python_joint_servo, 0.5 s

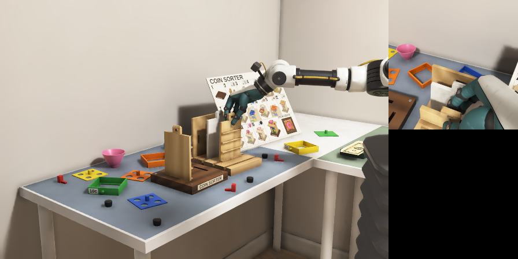R joints 4 66 91 61 -45 46, 509 -551 158, 29 37 -88, 83 -56 4, 3, tips 15 39 125, 23 57 125, 6 57 126, -10 40 61, -21 40 55. Torso joints 343. Base. Camera 339 992 516, 18 -95 -24, -98 -19 -1
arm.servo_j([0.068, 1.152, 1.581, 1.073, -0.785, 0.794])
arm.gripper.move(0.003)
arm.move_thumb(0.015, 0.039, 0.125)
arm.move_index(0.023, 0.057, 0.125)
arm.move_middle(0.006, 0.057, 0.126)
arm.move_ring(-0.010, 0.040, 0.061)
arm.move_little(-0.021, 0.040, 0.055)
torso.move(0.343)
base.move(0.000, 0.000, 0.000)

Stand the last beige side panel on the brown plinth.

arm.servo_j([0.043, 1.244, 1.623, 1.123, -0.778, 0.853])
arm.gripper.move(0.000)
arm.move_thumb(0.016, 0.052, 0.121)
arm.move_index(0.023, 0.053, 0.124)
arm.move_middle(0.006, 0.049, 0.123)
arm.move_ring(-0.010, 0.040, 0.057)
arm.move_little(-0.021, 0.040, 0.052)
